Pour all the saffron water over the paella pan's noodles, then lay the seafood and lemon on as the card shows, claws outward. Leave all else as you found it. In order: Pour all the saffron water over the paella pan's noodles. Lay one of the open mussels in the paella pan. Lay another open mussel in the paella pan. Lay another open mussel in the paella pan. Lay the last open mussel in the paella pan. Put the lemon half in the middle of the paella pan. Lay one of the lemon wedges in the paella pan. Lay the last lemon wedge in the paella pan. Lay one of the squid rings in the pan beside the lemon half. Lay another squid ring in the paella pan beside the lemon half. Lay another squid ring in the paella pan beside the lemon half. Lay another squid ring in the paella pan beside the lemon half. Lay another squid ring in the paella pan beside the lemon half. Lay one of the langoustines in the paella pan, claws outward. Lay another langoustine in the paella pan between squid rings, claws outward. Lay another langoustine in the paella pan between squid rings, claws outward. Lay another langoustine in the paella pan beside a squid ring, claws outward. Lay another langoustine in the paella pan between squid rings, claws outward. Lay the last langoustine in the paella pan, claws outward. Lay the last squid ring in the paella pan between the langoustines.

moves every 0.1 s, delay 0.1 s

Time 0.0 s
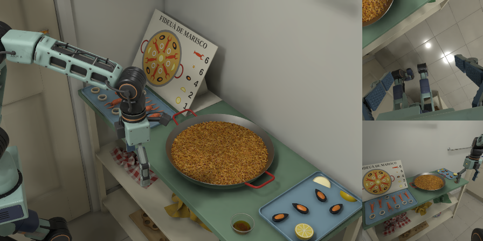C538 R471732487499600500534500406138e387641500

hold
B500499500
B502497501
B504494503
B505491504
B507488505
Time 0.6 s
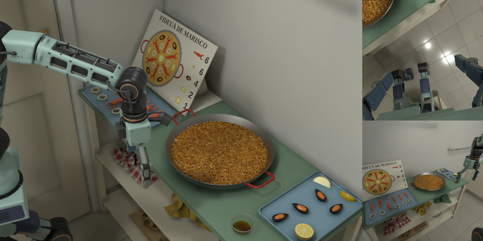C538 R472732486499600500535500406138e388641499

B509484506
B510481507
B511479507
B513477509
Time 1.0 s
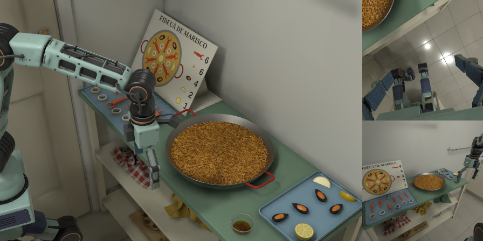C538 R479732483499600500537500407138e396641494

B515475510
B517472511
B517470511
B518468512
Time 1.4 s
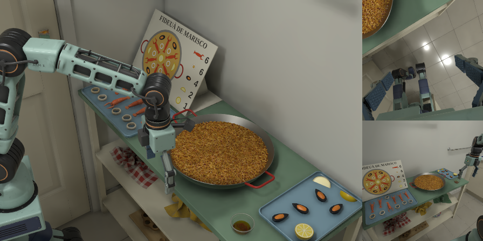C538 R490732479499600500539500408138e407641486

B519467513
B521465514
B521464514
B521463514
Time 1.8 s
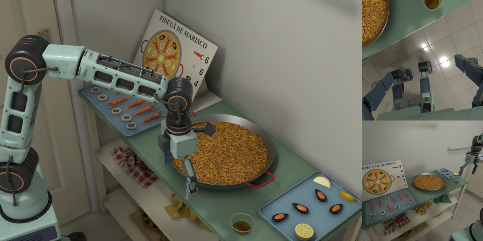C538 R504732473499600500543500410138e421641478

B522462515
B523461515
B523460515
B522461515
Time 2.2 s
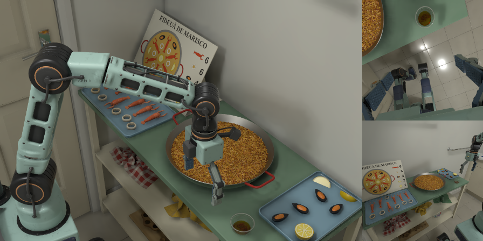C538 R520732468499600500547500412138e437641468

B523461516
B523461515
B522462514
B521464514
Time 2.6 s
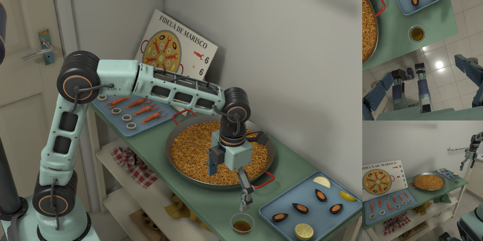C538 R535732464499600500551500414138e449641462

B520465514
B520466514
B519467513
B518469512
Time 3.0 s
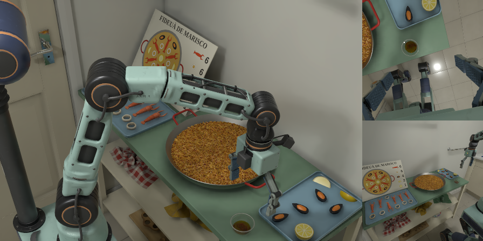C538 R552732460499600500555500416138e469641453

B517471511
B516473510
B514475510
B512477509
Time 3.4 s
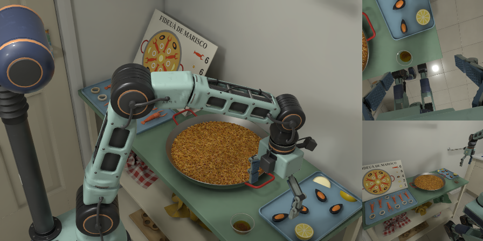C538 R564732458499600500557500418138e481641448

B511480508
B510484506
B508486505
B506489504
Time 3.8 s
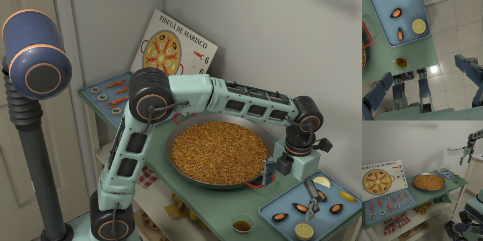C538 R573732456499600500559500419138e489641445

B504492503
B503495502
hold
hold
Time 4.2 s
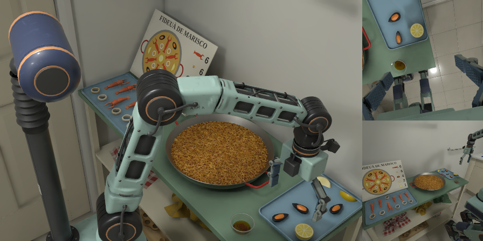C538 R576732456499600500560500420138e491641444

hold
hold
hold
R495500504499501501460
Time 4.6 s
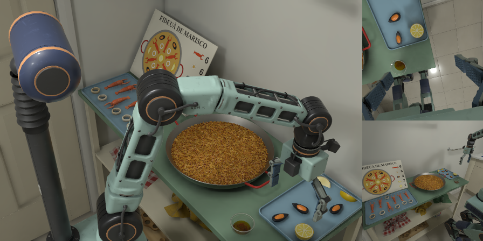C538 R576732456499600500560500420138e491641444

R490500508499502502460
R485500512497503505460
R482500514495506508467
R480501517493508510500
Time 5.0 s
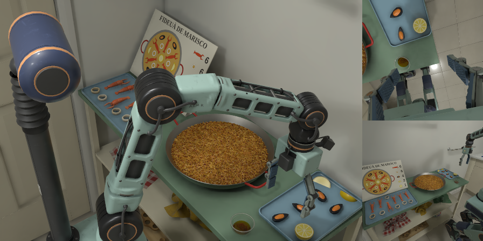C538 R571732459494600496557500418106e490641445

R478501519493509512500
R476504519493510514500
R477508518493511515500
R480514516494510515500
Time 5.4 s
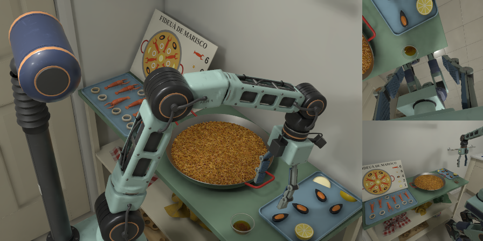C538 R561733467475596488544500410094e495643450

R483519514495510515500
R487524510495510515500
R490527508496510515500
R494529506496510515500
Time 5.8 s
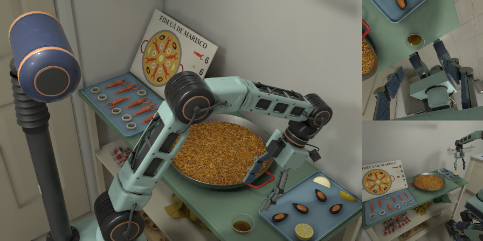C538 R553743473450585485528500404094e510652457

R495528503497510514500
R497527502498510513500
R498524501499508511500
R499520501499505507500
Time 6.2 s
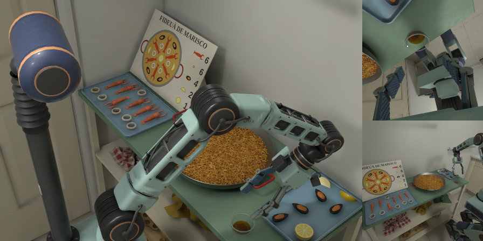C538 R552755474432573490514500401094e524663460

R499515501500502503500
R499508500500501501500
R500503500
hold
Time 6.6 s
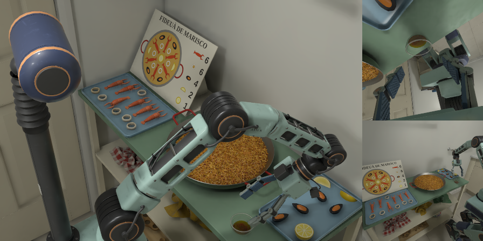C538 R551759474430571491512500401094e527666461

hold
R498504500
R496510500
R493519500
R492525500
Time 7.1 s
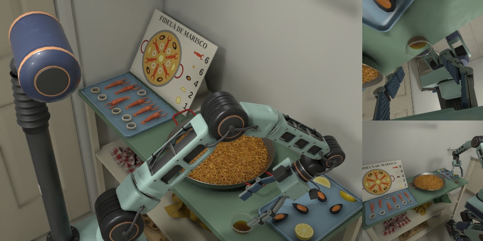C538 R550762474430571491512500401094e527666461

R492526500
R494522500
R496517500
R498512500
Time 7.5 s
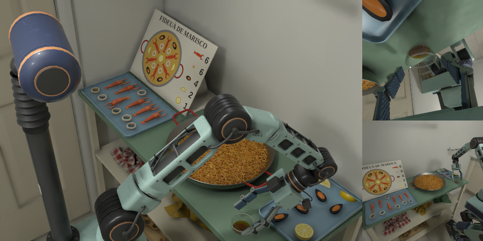C538 R548772474430571491512500401094e529669462

R499505500
R500501500
hold
hold
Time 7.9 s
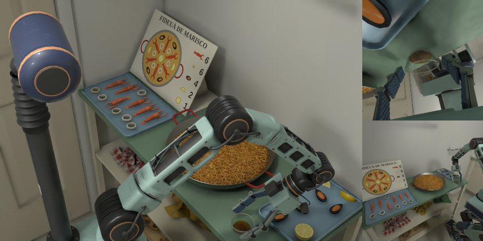C538 R547775474430571491512500401094e530670462

R500500500500500500468
hold
hold
hold
hold
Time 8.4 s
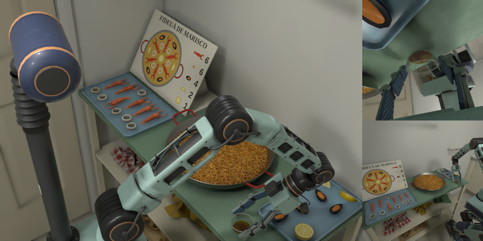C538 R547775474430571491512500401071e530670462

hold
R500497500
R500492499
R500484501
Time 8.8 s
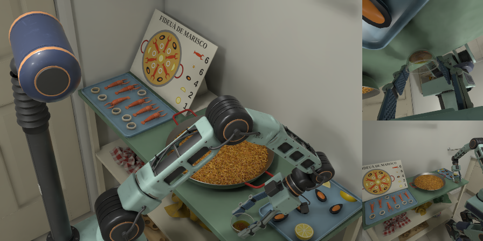C538 R547774474430571491512500401070e529669462

R500476503
R499470512
R498468524
R497473536
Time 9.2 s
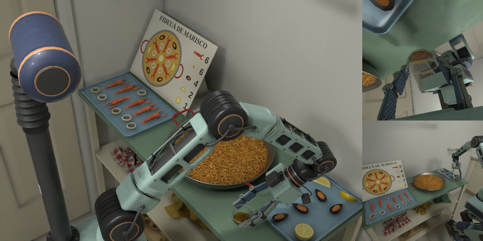C538 R547765476430571492512500401070e526665462

R497481545
R497488551500500500500
R496493553501500498500
R496495553502500494500
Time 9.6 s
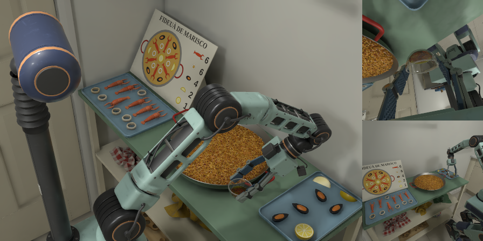C538 R545755498431572491513499401070e523666471

R496496550502501490500
R496496545502501486500
R496496540502500484500
R496496532503500483500
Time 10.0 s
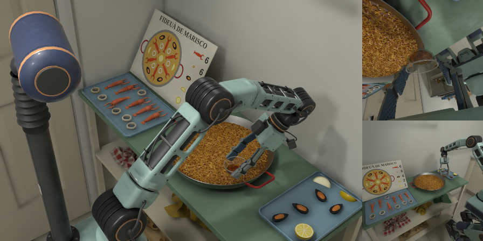C538 R544754517441580492512499401070e517664476

R497498525503501482500
R496500521503501482500
R496501518502500482500
R496502517502500482500
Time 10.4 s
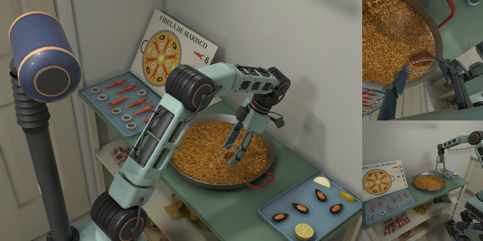C538 R542754530467594496512500401070e502655477

R496502515502500483500
R496501514502500483500
R495501514502500482500
R494501513502500482500
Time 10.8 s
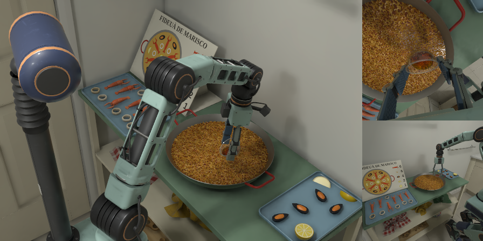C538 R540754535489599498512500401070e494650475

R494502513502500482500
R495502512502500483500
R494502512502500483500
R494502513502500482500
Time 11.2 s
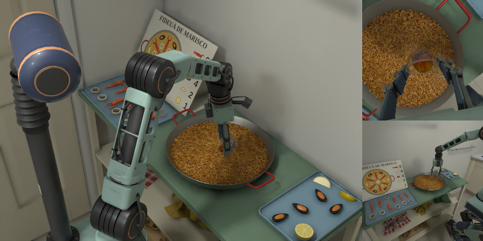C538 R538755541516599502512500401070e483646474

R493503513502500483500
R493503513502500483500
R493503512502500482500
R493503513502500482500
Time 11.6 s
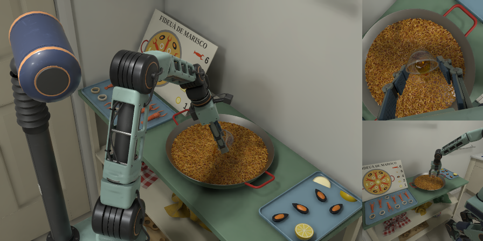C538 R535757547544590505512500401070e472646477

R493503513502500483500
R493502512502500484500
R494501511502500486500
R496501509501500489500
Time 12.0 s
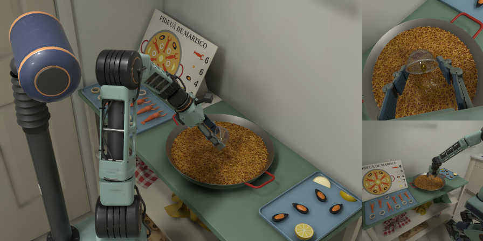C538 R532758552563578508512500401070e465648482

R497501506501501492500
R498500504501500495500
hold
hold
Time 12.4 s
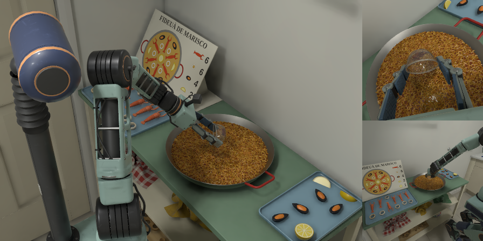C538 R530758555572568509512500401070e459651487

hold
hold
hold
hold
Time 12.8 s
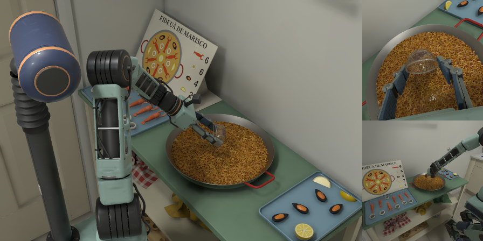C538 R530758555572568509512500401070e459651487

hold
hold
hold
hold
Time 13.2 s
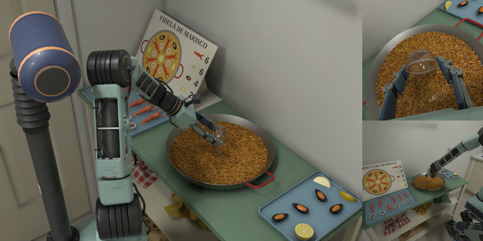C538 R530758555572569509512500401070e459651487

hold
hold
R501497500500500502500
R502493499499500505500
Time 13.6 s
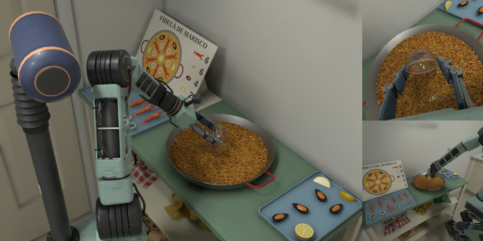C538 R530758555572569509512500401070e460650486

R504488497499500509500
R505485495498500512500
R506484490498500515500
R507484486498500518500
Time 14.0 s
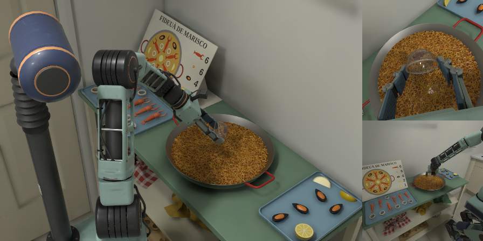C538 R532753554561579507512499401070e467646479

R508486482498500519500
R508490479498500519500
R507494477498500518500
R507496476498500518500
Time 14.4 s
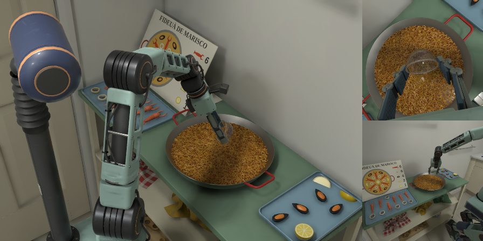C538 R535748547540592505512500401070e473644472

R507498475498500518500
R508500474498500518500
R507502473497500519500
R507503473497500519500
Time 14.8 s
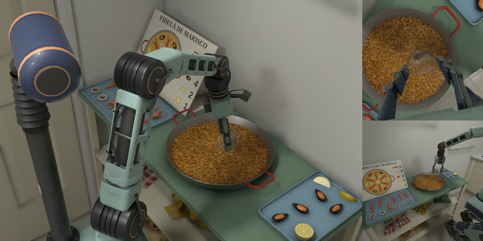C538 R538747534510599502512500401070e483644468

R507504472498500518500
R507504470498500518500
R506505468497500518500
R506506467497500519500
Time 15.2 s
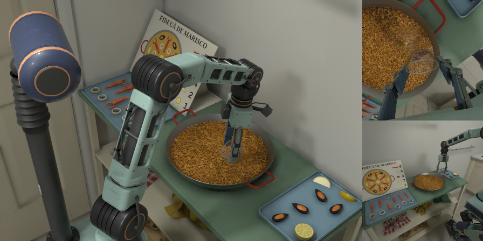C538 R541748522482598498512500401070e493647470

R506506466498500519500
R506506464498500518500
R505506462497500518500
R504507460497500518500
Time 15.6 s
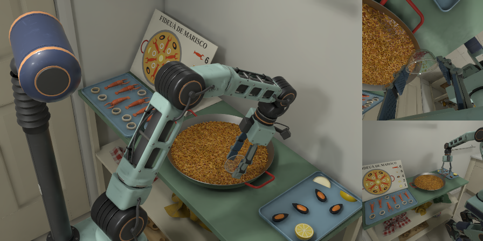C538 R544750509459591496512501401070e503652470

R505510455498499518500
R504512451498500517500
R504518453498500513500
R503524457498500509500
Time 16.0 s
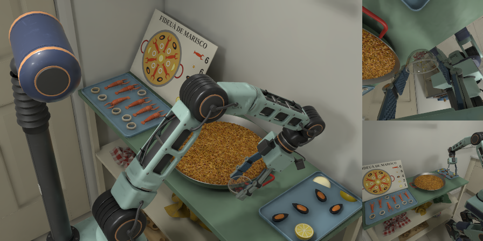C538 R546754489436577493512501401070e516660468

R502528468499499505500
R502531479499499501500
R501529489
R500525496
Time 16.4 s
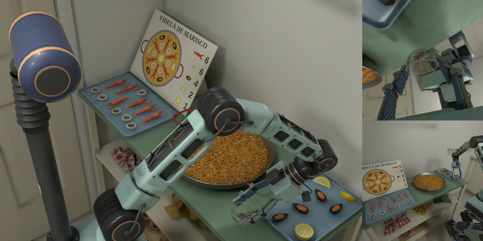C538 R547766475429570492512500401070e525666466

R500518500
R500512501
R500505500
R500501500
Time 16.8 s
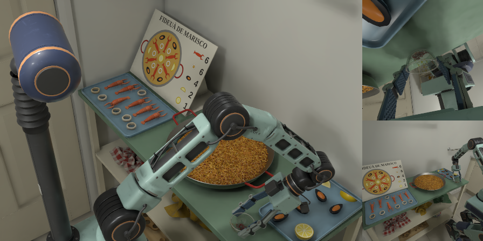C538 R547775474430570491512500401070e528670467

hold
hold
hold
hold
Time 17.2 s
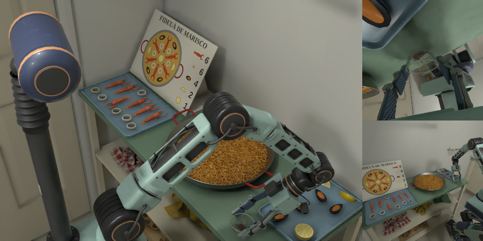C538 R547775474430571491512500401070e528670467

hold
hold
hold
hold
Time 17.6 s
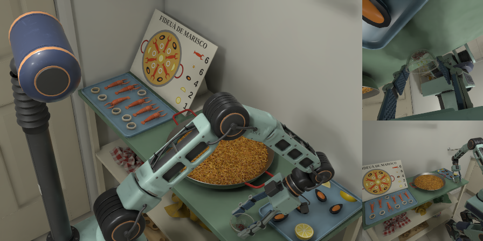C538 R547775474430571491512500401070e528670467

hold
hold
R500501500500500500518
hold
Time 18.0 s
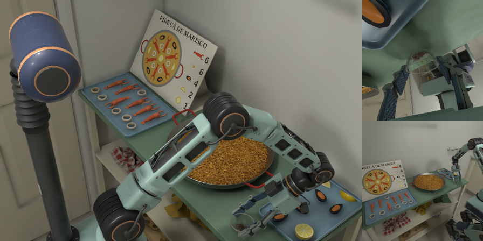C538 R547775474430571491512500401070e528670467

hold
hold
hold
hold
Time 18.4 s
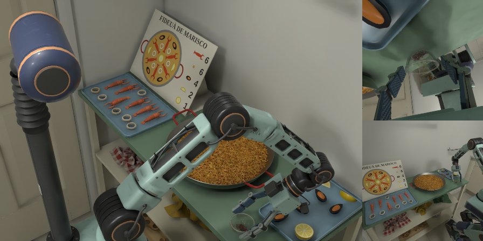C538 R547775474430571491512500401088e528670467

R500497500
R500491500
R501483500
R502473500500499498500
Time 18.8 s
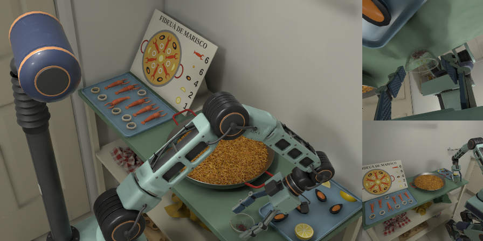C538 R547772474430571491512500401088e527668466

R504470501501498494500
R509472503502496489500
R515479504502495485500
R520485506502494484500
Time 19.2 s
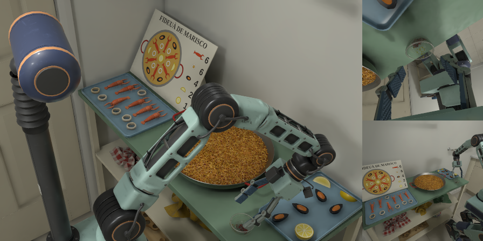C538 R550761475440579490517500401088e517659464

R523490507503493483500
R526495508504493483500
R526499508504494484500
R527502508505494483500
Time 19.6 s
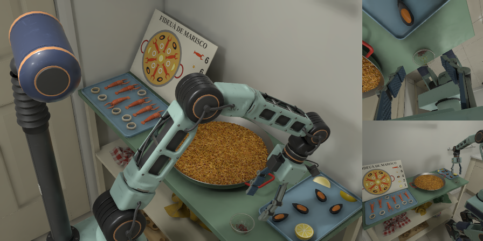C538 R560757478462592490526500404088e510653463

R525505508505494483500
R523508508505494484500
R520512507505494485500
R515515505505495486500
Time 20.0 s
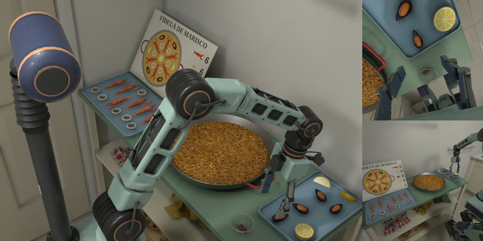C538 R571760482486599495535500406088e506650461

R509516503504496489500
R505515502503498493500
R503511501
R501506500501500499500
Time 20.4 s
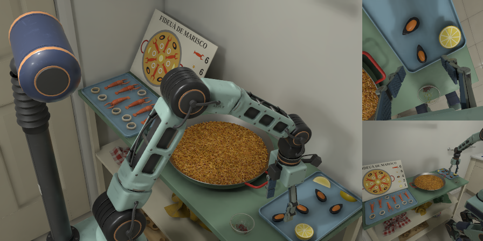C538 R575766483499600500540500408088e504649460

hold
hold
hold
R500501500500500500460
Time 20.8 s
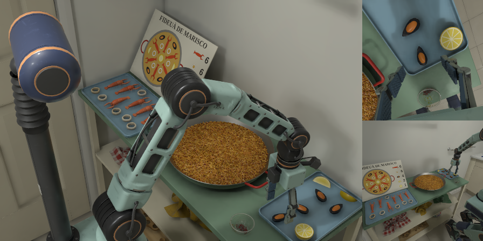C538 R575767483500600500540500408088e504649460

R500503500500500500460
R500505500500500500460
R500507501500501500462
R500510501
